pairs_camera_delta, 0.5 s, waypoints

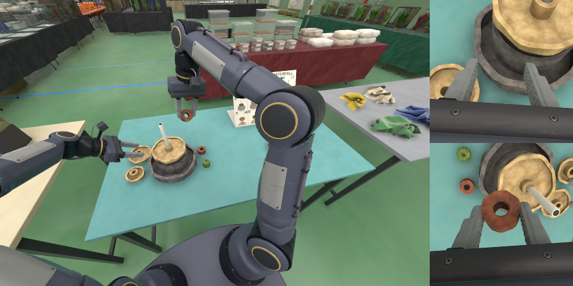R -103 -107 514, -17 72 68, -89 18 -42, 42. L -335 31 622, 62 11 78, 59 59 -55, 54. Base. Head -21 47. Camera 606, 0 -68 -73

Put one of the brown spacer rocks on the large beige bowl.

R: position x=-34 y=+1 z=-1 rotation rx=-6.7 ry=+32.9 rz=+33.6 grip=-7 | L: position x=+0 y=+0 z=+0 | base forward=+0 left=+1 turn_left=+0.0
